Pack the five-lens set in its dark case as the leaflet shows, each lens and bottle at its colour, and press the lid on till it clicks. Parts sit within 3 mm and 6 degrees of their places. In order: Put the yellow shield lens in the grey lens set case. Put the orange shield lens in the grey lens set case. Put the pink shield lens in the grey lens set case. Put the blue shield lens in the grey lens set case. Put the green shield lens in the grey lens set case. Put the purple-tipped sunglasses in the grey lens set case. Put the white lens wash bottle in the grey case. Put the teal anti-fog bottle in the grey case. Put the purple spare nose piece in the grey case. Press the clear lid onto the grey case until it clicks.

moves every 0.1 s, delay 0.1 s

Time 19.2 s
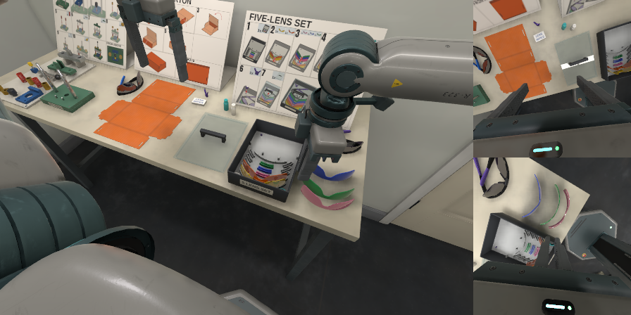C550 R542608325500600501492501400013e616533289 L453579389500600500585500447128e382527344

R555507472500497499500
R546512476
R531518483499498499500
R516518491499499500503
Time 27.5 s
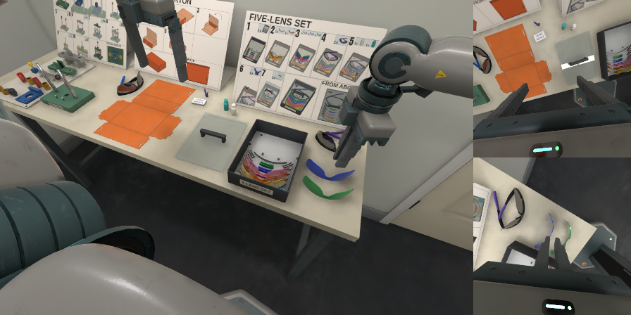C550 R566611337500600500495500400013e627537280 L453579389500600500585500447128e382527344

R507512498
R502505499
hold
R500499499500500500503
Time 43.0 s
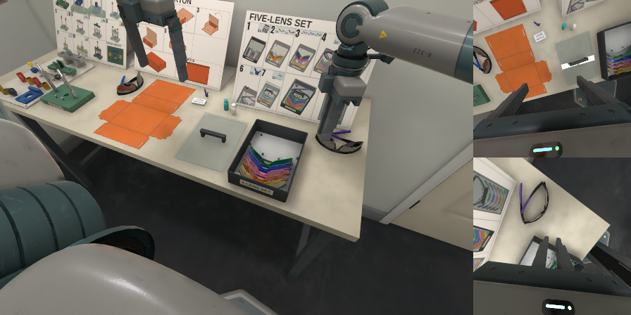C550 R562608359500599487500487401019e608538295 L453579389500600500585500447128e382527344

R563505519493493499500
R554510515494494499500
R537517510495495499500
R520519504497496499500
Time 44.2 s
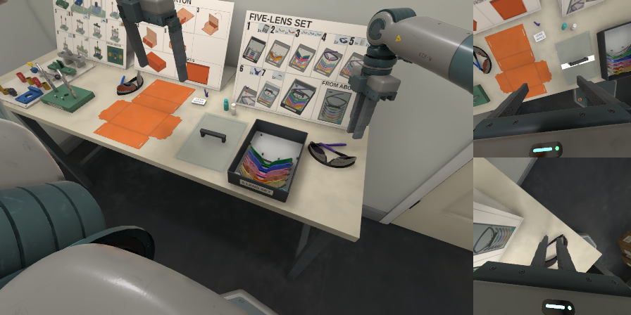C550 R586615366502597477510477403022e604545298 L453579388500600500585500447128e382527343

R490499486500503500500
R480499472500507500500
R473499462500509500500e525494486
R473498461500509500500
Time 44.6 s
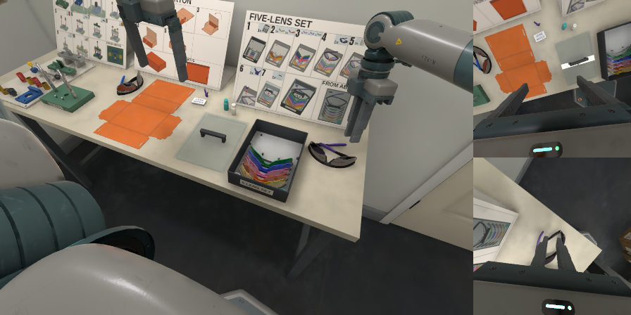C550 R582615361502597477505477403022e607545296 L453579388500600500585500447128e382527343

R480498471
hold
hold
R500499498499501501500
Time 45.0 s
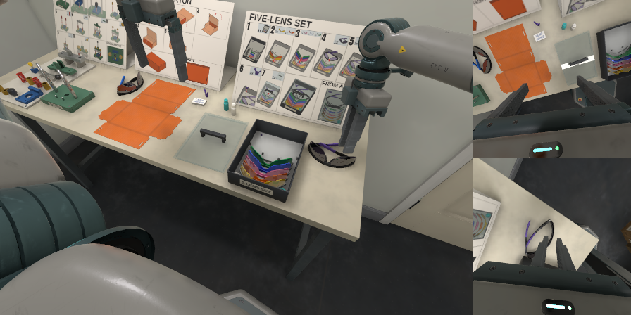C550 R575615352501597477499477403022e613542292 L453579389500600500585500447128e382527344

hold
hold
R500510496
R501521493
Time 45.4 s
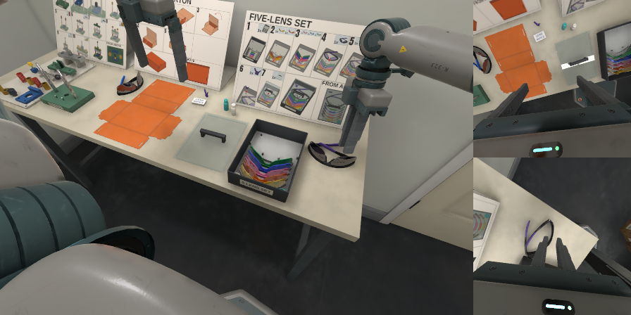C550 R575615352500597476499476403022e613543292 L453579389500600500585500447128e382527344

R501530491
R501529492
R500520494
R500509496501500500500
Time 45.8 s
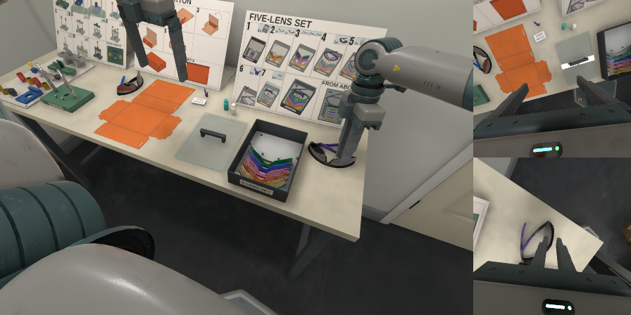C550 R575625350500597476499476403022e615547291 L453579389500600500585500447128e382527344

R500502498
hold
hold
R500499499500500500478
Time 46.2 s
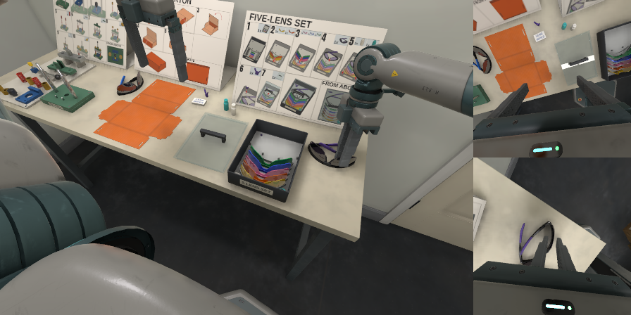C550 R575626350500597477498477403022e616549291 L453579389500600500585500447128e382527344

hold
hold
hold
R501497498
R501487498
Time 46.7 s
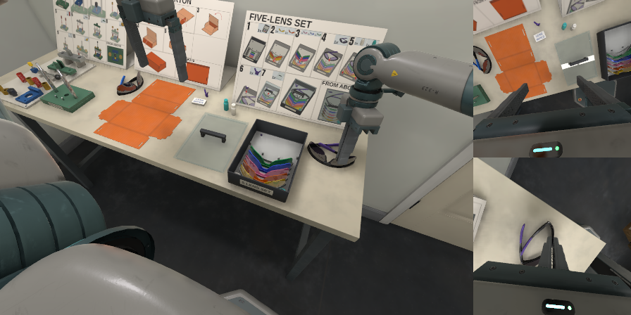C550 R575626350500597477498477403003e616549291 L453579389500600500585500447128e382527344

R501473498
R500455499
R497444499
R486445500500499500500
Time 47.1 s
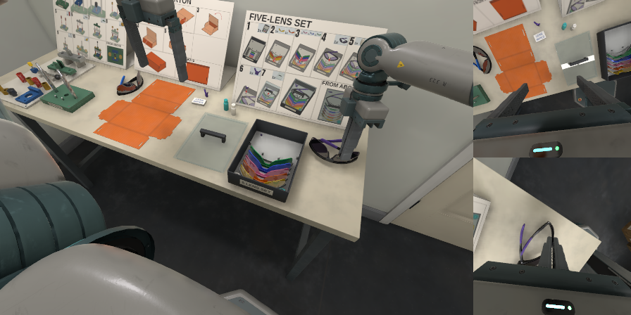C550 R575621349500597476499476403003e616545290 L453579389500600500585500447128e382527343

R471455502
R455473504500497500500
R443489505499497500500
R437499505500496500500
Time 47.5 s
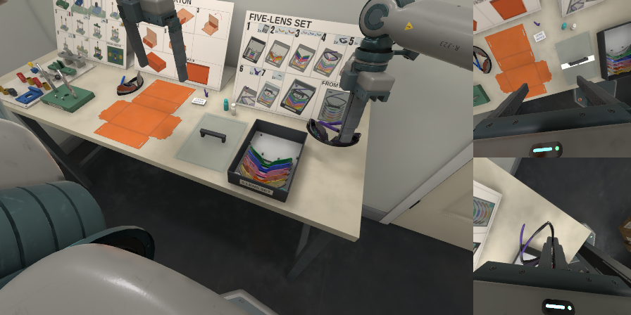C550 R568603351500597477500477403003e611536293 L453579389500600500585500447128e382527344

R435503505500496500500
R436506505501496500500
R440508504501496501500
R455515503
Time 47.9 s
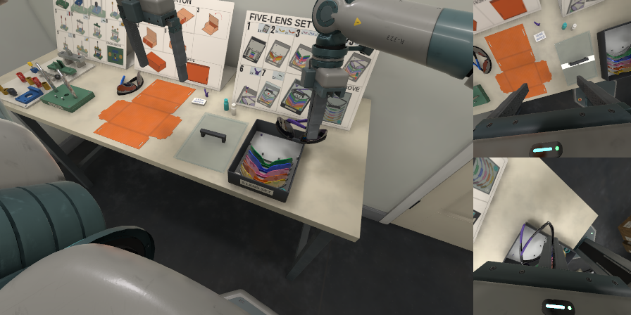C550 R546604353502597476504476403003e596537301 L453579389500600500585500447128e382527343

R473519501500498501500
R489516500
hold
hold
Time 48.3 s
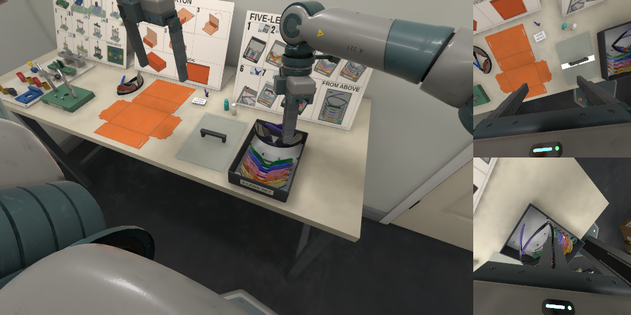C550 R534609354502597476507476403003e588540304 L453579388500600500585500447128e383527344

hold
hold
hold
R500509499502500500500
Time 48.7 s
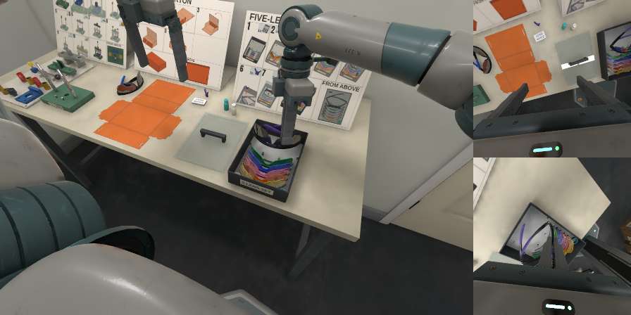C550 R534610354501597476507476403003e587541304 L453579388500600500585500447128e383527344

R500520499503501500500
R500529498
R500531499e501515500
R501525499501501500500e498514502
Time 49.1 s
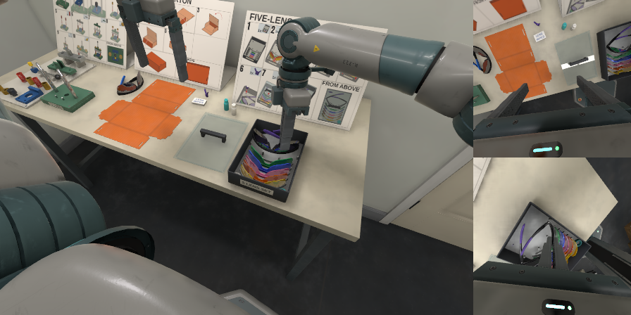C550 R534617354501598478506478403003e589544304 L453579389500600500585500447128e382527344

R500518499e498509501
R500512498
R500509498
R501506498
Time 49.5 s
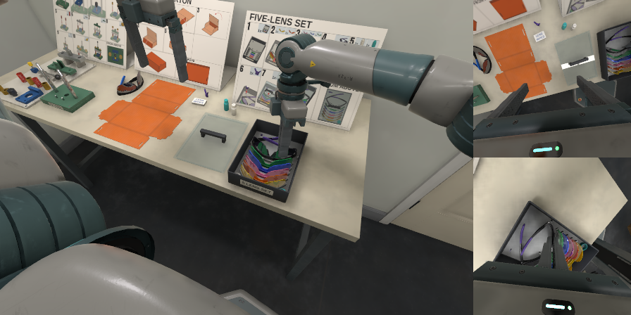C550 R534624354501598479506479402003e589547304 L453579388500600500585500447128e382527343

hold
hold
R500499499
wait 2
R500499499500500500510 L510505503500503500490
R500497499500500500508 L520511507501507500473
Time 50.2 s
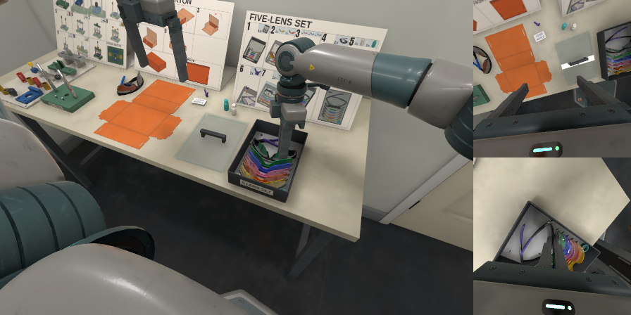C550 R534625354501598479506479402003e589548305 L453579389500600500585500447128e382527344

R500485501 L534520513501512499500
R501469502 L543525517501515499483
R506452499501500500500 L548529520501517499500
R514445492 L550531521502518498482e543493527
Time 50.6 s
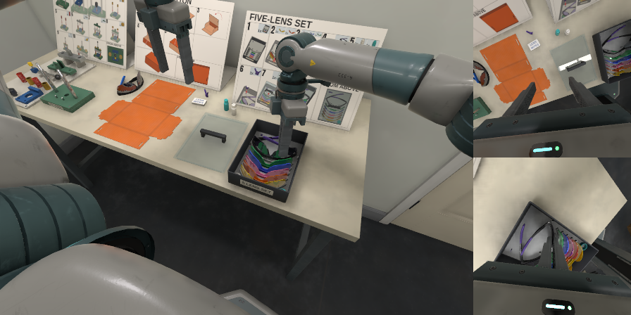C550 R534621355502598479506479402010e588546305 L462585392500600500578500438084e389525349

R531455481503500500500 L551531520502518498500
R546471471505500501500 L552531520502518498483
R557484464506500501500 L552531520502518498500
R561490462506500501500 L552531521502518498485
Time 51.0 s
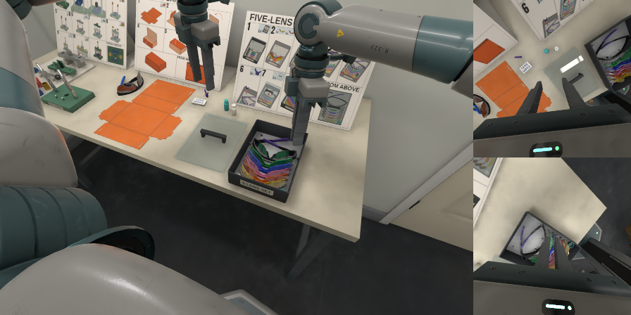C550 R542606350502598482506482402011e599536299 L479596400502600501564499423049e404523357

R561492461505500500500 L549533520502518498500e548510522
R561492461505500500500 L544534518502517498500e545512519
R561492461505500500500 L532532513502515498500
R562492461506500501500 L519527507502511498500
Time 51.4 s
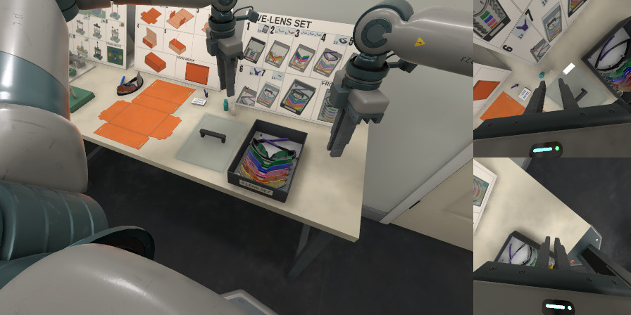C550 R562603338501599490506490401011e621533284 L496608407503600501546499411034e420526365

R561492462506500501500e551499442 L508517503501507499500
R558492463505500500500e546499441
R549494468504500500500e535500450
R538497475503500500500
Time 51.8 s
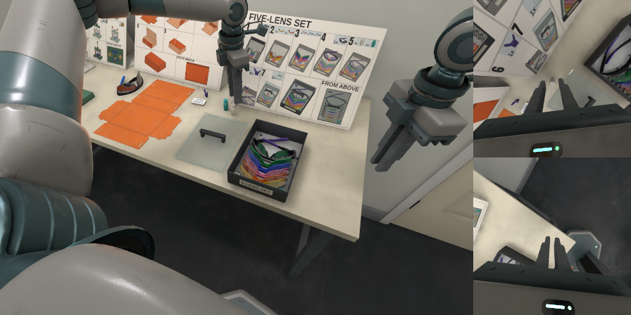C550 R583600325500600497506497400011e640532264 L500615409504600501537500407034e424529367

R523498485 L500499499
hold
hold
hold
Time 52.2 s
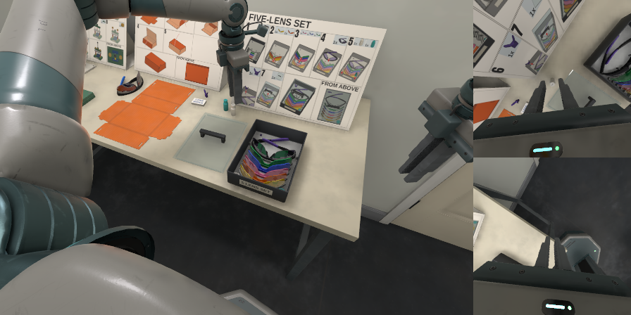C550 R593600319500600500506500400011e647533253 L500615409505600502537500407034e424529368

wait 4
L500498498
hold
hold
L500498498
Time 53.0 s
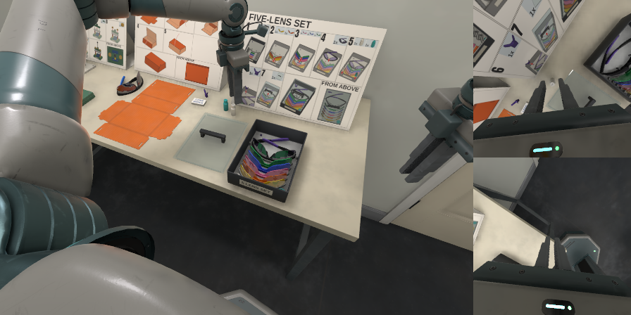C550 R593600319500600500506500400011e647533253 L500615409505600502537500407034e424529367

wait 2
L500505499
L500512499
L501518500
L501517499
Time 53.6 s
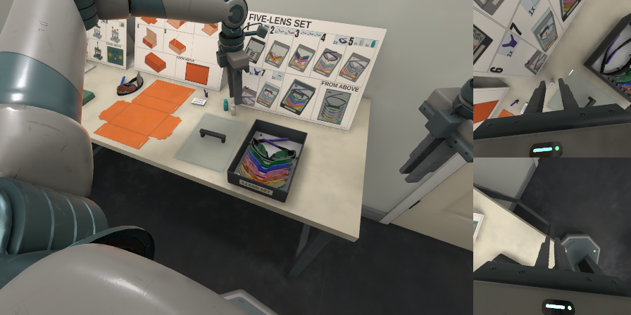C550 R593600319500600500506500400011e647533254 L500617409505600502537500407034e424530368

L501511499
L500505499501500499500
hold
hold
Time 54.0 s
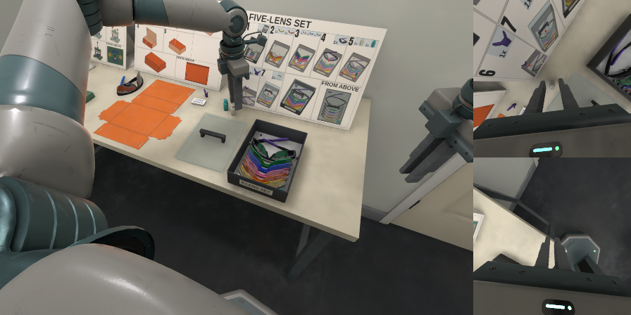C550 R593600319500600500506500400011e647533253 L501621409505600502537500407034e425532368

hold
hold
L500499499500500500466
hold
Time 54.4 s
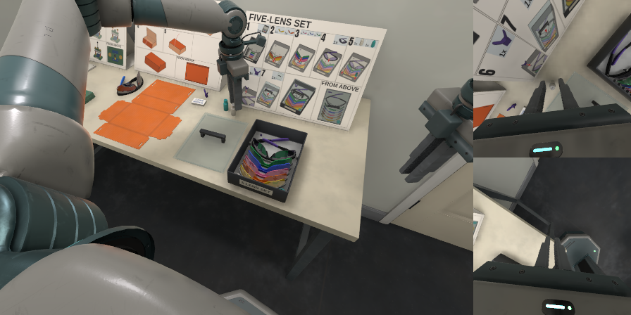C550 R593600319500600500506500400011e647533253 L500622409505600502537500407034e424532368

hold
hold
L500491499
L500478499e504489499
L501460498
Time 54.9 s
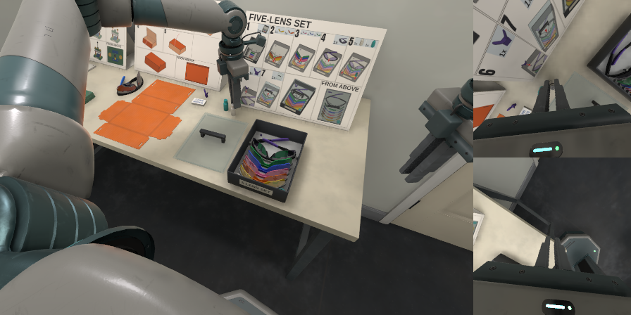C550 R593600319500600500506500400011e647533253 L500621409505600502537500407013e424532368

L501445498
L501442488
L501450473e493477492
L501466454e489480491
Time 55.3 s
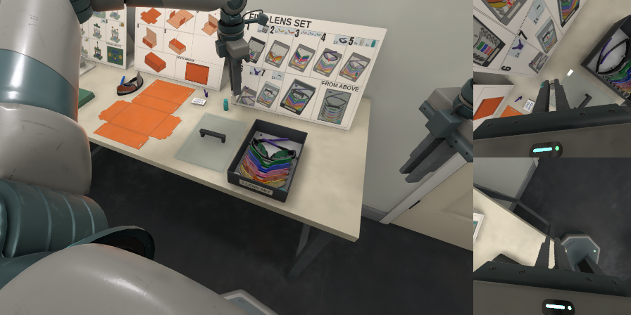C550 R593600319500600500506500400011e647533253 L501606409506600503537500407013e423525366

L502482441e487485491
L501495433
L501501430
L502503429
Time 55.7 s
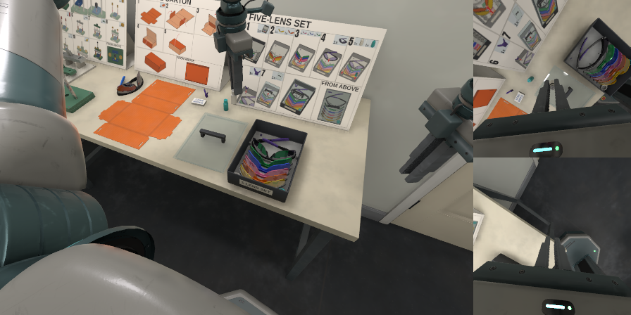C550 R593600319500600500506500400011e647533254 L501597392505600503537501407013e417519363

L502502429e498492496
L502503429
L503502428
L502504428
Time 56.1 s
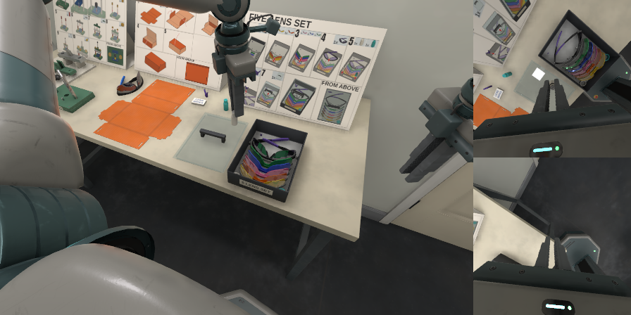C550 R593600319500600500506500400011e647533254 L502598368505600503537501407013e414517361

L502505430
L502510440e518493504
L502517458e519496505
L501518476e515502505
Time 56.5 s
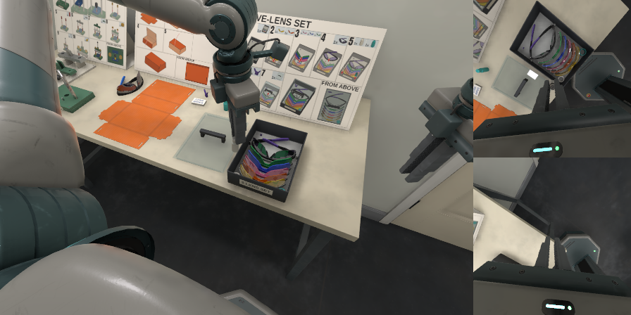C550 R593600319500600500506500400011e647533254 L502600345505600503537501407013e418514361

L500513489e508505504
L500505495499500500500
hold
hold
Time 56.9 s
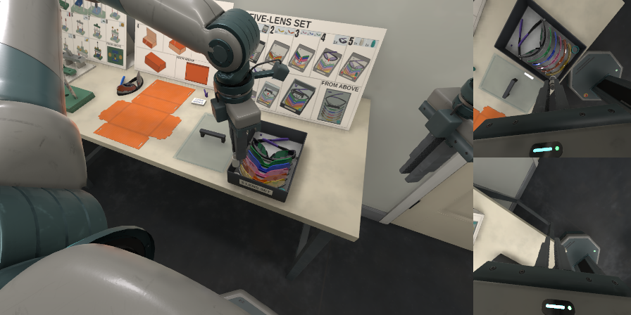C550 R593600319500600500506500400011e646533254 L502605340505600502537500407013e421514362

hold
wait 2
L500500500
hold
L500500500
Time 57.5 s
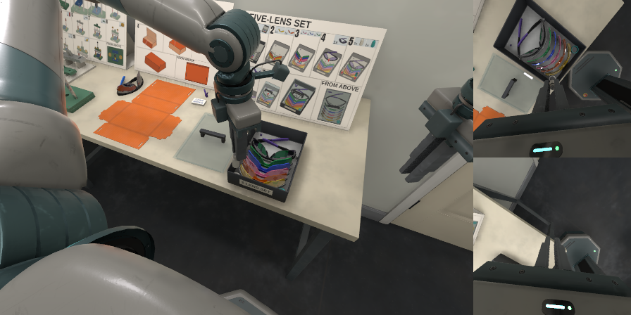C550 R593600319500600500506500400011e647533254 L503605339505600502537500407013e421514362

hold
hold
L499509499
L499519498499500499500
L499529498
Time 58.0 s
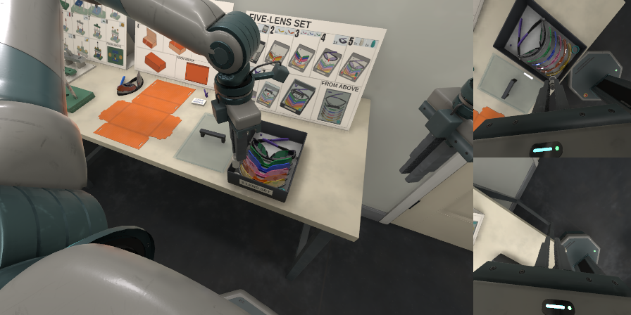C550 R593600319500600500506500400011e647533254 L503607340505600502537500407013e421515363

L500531499
L500526499
L500518499
L500512499
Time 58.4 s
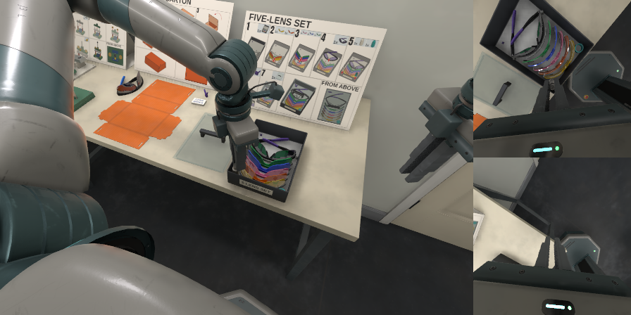C550 R593600319500600500506500400011e647533254 L503617339506600501537498407013e423521365

L500509499
L500506499
hold
L500500499
